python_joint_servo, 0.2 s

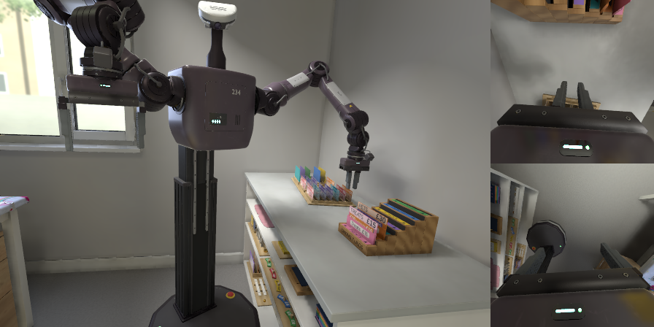R joints 18 136 -8 130 -68 41 127, 318 -383 1135, 0 0 -100, 0 -100 0, 110. L joints -8 122 -35 108 -41 18 77, 316 536 922, -1 0 -100, -52 -86 0, 20. Torso joints 759. Base. Camera 856 -441 1198, -79 58 -19, 58 81 4
right.servo_j([0.308, 2.365, -0.147, 2.266, -1.192, 0.711, 2.218])
right.gripper.move(0.110)
left.servo_j([-0.133, 2.122, -0.612, 1.883, -0.710, 0.312, 1.341])
left.gripper.move(0.020)
torso.move(0.759)
base.move(0.000, 0.000, 0.000)

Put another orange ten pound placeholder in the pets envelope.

right.servo_j([0.306, 2.365, -0.146, 2.266, -1.191, 0.709, 2.220])
left.servo_j([-0.053, 2.162, -0.827, 1.858, -0.598, 0.355, 1.238])
